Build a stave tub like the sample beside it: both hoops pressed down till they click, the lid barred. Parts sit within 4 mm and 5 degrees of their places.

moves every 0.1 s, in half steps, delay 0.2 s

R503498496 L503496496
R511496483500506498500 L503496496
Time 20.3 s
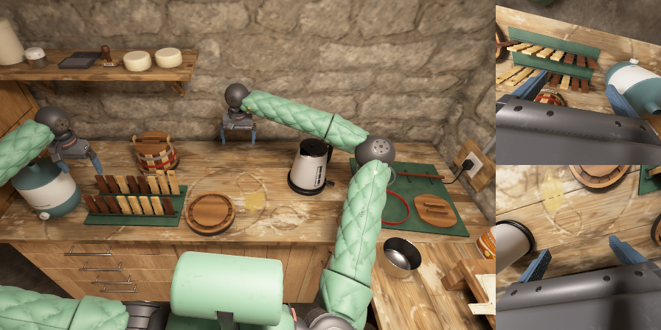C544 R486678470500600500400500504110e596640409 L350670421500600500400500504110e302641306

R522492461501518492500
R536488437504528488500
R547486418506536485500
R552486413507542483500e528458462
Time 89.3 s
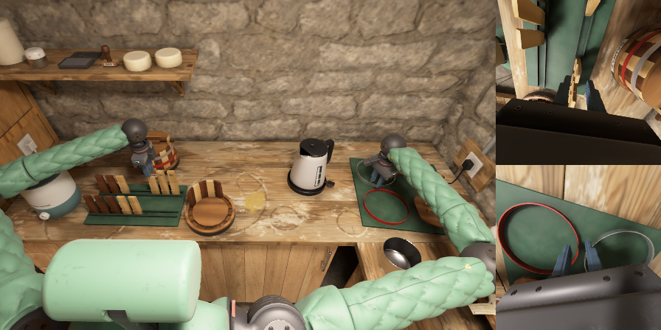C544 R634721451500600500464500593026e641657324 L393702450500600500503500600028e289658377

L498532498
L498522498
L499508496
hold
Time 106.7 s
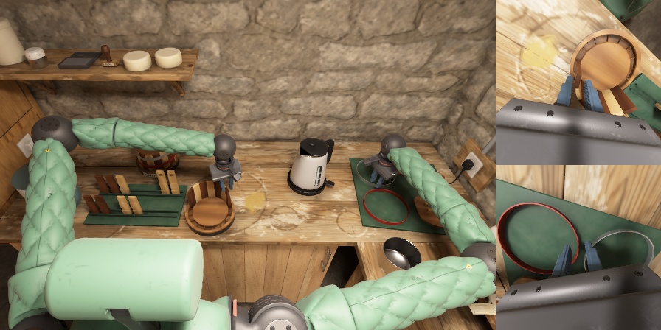C544 R635721451500600500464500593026e641657324 L474704429500600500406500466022e351621408

L421462524500590500500e439530489
L406478530500590500500e429538485
L398492531500588500500e426542481
L392496534500590500500e425544476
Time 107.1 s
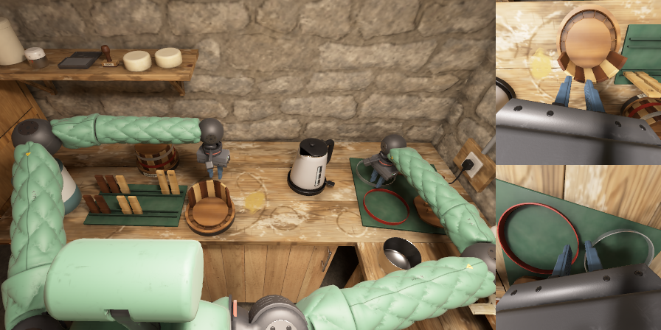C544 R634721451500600500464500593026e641657324 L462689434500600500406500533025e338622404

L392498532500590500500e429546475
L390498534500590500503e432542471
L394498532502586502500e438536470
L400500531502580502500e444534471
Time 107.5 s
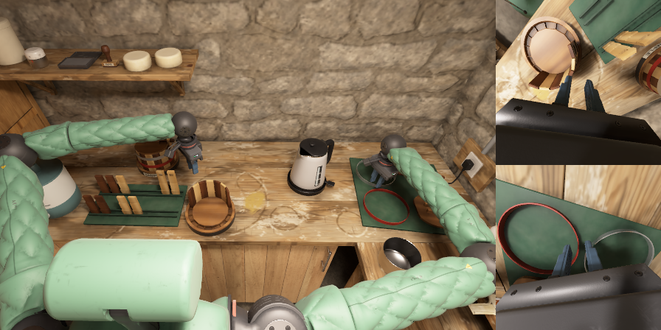C544 R634721451500600500464500593026e641657324 L442688440501600500440501580025e319631397

L424508523500556500500e463528480
L451514515500526500500
L479514507
L494510501502502500500
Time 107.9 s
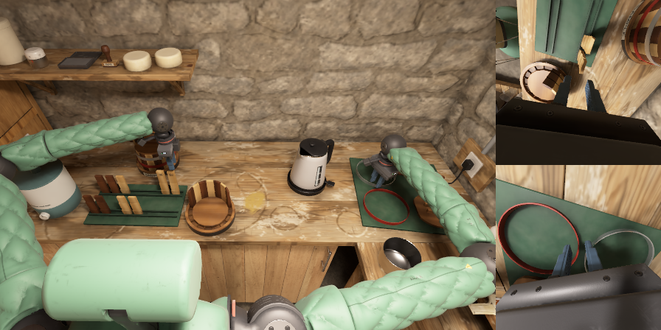C544 R634721451500600500464500593026e641657324 L419689448501600500499500600028e306637389

hold
L496500497500500500500
hold
hold
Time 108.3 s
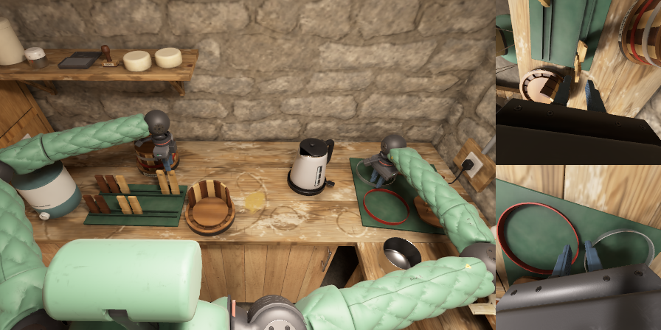C544 R635722451500600500464500593026e641657324 L416692449500600500503500600028e304639388

L499522496500500500496
L499546494500500500492
L499554496
L498550498
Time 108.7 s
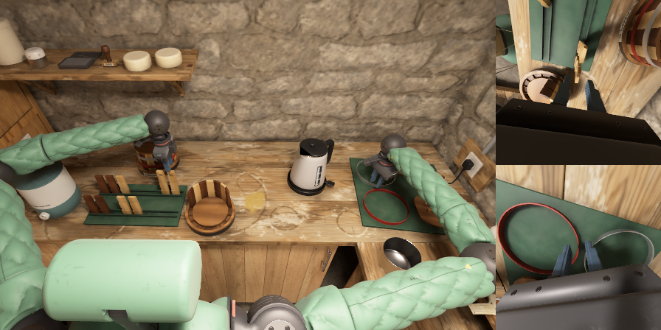C544 R634721451500600500464500593026e641657324 L416694449500600500503500600028e304640388

L499540496e510518512
L499526496
L498510498
L498504498
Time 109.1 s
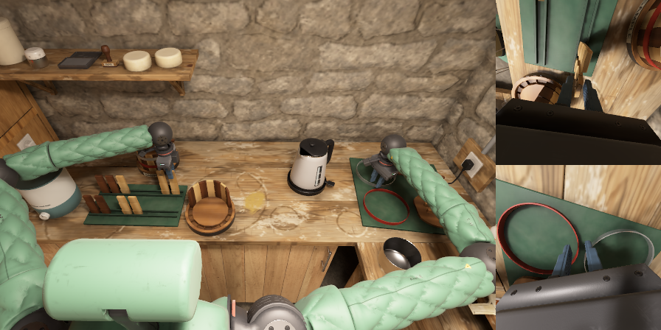C544 R634722451500600500464500593026e641657324 L416705449500600500503500600020e303645389

hold
L498498498500500500480
hold
hold
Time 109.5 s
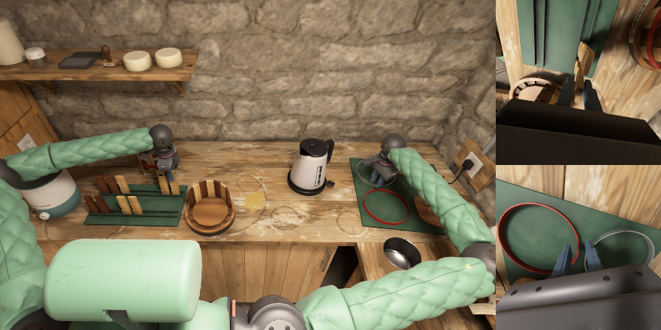C544 R635721451500600500464500593026e641657324 L416707448500600500503500600020e303646389

hold
hold
hold
L496470497
L496438497500496500500
